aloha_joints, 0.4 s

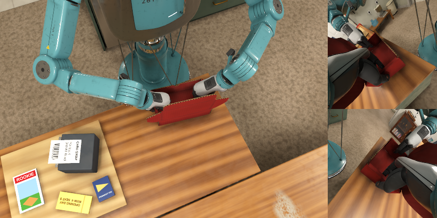R joints 50 38 -50 106 71 -78 -32, 444 -136 31, -1 -13 -99, 14 98 -14, 0, tips 16 35 124, 17 54 123, 7 45 62. L joints 60 22 -57 90 76 -80 -46, 466 43 39, 2 8 -100, 15 98 8, 6, tips 16 -30 123, 17 -59 122, 6 -44 71. Torso joints 269. Base. Camera 784 -237 930, -34 13 -93, 37 93 -1
[1.042, 0.388, -0.992, 1.571, 1.325, -1.395, -0.796, 0.06, 0.016, -0.030, 0.123, 0.017, -0.059, 0.122, 0.006, -0.044, 0.071, 0.875, 0.670, -0.871, 1.856, 1.233, -1.362, -0.554, 0.00, 0.016, 0.035, 0.124, 0.017, 0.054, 0.123, 0.007, 0.045, 0.062, 0.269, 0.000, 0.000, 0.000]

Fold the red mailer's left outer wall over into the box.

[1.032, 0.402, -0.974, 1.569, 1.352, -1.386, -0.828, 0.00, 0.018, -0.058, 0.112, 0.019, -0.039, 0.114, 0.006, -0.044, 0.066, 0.864, 0.670, -0.874, 1.845, 1.232, -1.351, -0.565, 0.00, 0.018, 0.051, 0.118, 0.018, 0.048, 0.121, 0.007, 0.045, 0.062, 0.268, 0.000, 0.000, 0.000]
